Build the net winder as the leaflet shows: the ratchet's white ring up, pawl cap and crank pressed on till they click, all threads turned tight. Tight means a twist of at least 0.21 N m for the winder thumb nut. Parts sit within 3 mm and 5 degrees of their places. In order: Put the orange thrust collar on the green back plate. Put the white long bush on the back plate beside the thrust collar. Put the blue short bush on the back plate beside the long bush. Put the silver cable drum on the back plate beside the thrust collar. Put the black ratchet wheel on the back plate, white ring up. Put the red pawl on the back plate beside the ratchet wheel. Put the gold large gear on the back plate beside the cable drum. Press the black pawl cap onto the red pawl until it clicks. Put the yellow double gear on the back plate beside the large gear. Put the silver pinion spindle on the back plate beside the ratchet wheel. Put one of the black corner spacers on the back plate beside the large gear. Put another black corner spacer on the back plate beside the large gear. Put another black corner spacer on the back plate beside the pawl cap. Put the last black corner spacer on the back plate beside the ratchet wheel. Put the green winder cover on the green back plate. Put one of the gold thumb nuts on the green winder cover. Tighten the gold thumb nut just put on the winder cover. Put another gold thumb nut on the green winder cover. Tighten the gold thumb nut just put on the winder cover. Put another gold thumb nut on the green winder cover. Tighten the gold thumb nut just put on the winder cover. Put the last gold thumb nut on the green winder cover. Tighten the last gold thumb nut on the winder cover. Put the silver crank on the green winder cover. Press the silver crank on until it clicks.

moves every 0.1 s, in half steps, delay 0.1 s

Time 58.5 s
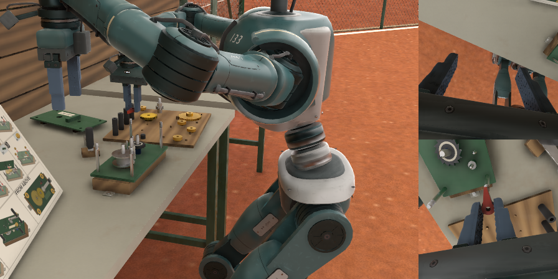C521 R449606585500600500405500530016e488549651 L437564463500600500507500600080e490535416

R505518447500468500500
R504530460500476500500
R501538479500486500500
R500536494
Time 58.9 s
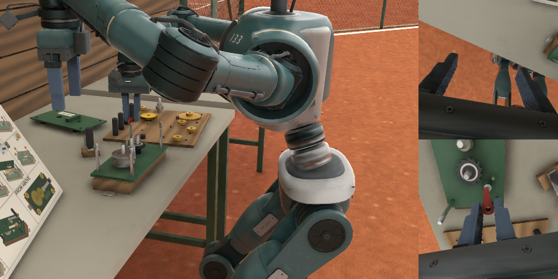C521 R449610575500600500400500510016e481551644 L437564463500600500507500600080e490535416

R500522500
hold
hold
hold
R501512501
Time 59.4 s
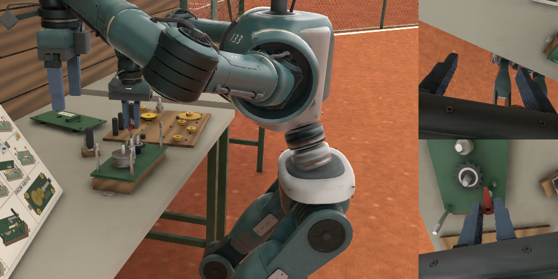C521 R449614574500600500400500509016e480553643 L437564463500600500507500600080e490535416

R501524501
R501526499
R500520500
R500514500
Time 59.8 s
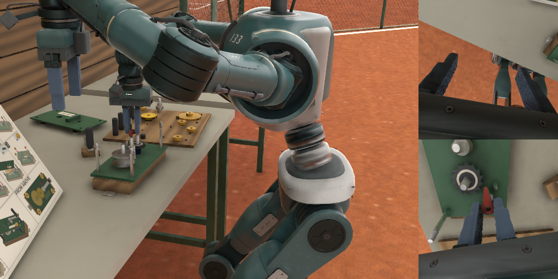C521 R450618574500600500400500509016e480555643 L437564463500600500507500600080e490535416

R500514500
R500516500e500500500
R500518500
R501518499
